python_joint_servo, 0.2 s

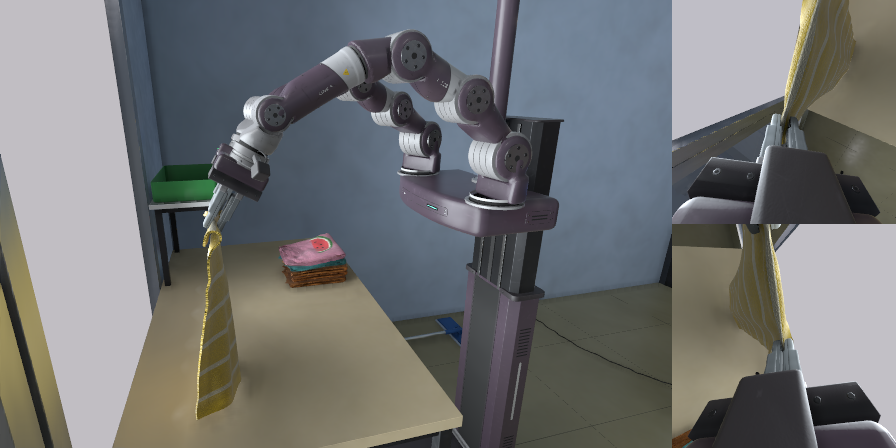R joints -23 56 -3 59 -4 36 -67, 675 64 414, 50 17 -85, 86 -1 51, 4. L joints 2 42 8 69 1 30 -93, 681 215 415, 51 2 -86, -86 0 -51, 11. Torso joints 890. Base. Camera 665 966 639, -26 -92 -30, -96 28 0
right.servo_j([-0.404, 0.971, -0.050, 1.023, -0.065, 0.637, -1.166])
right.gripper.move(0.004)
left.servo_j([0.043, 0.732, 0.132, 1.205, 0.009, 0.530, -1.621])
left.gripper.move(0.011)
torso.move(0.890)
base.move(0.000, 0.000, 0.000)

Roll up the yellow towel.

right.servo_j([-0.394, 1.035, -0.068, 0.938, -0.078, 0.631, -1.172])
right.gripper.move(0.005)
left.servo_j([0.041, 0.797, 0.112, 1.126, 0.013, 0.525, -1.621])
left.gripper.move(0.008)
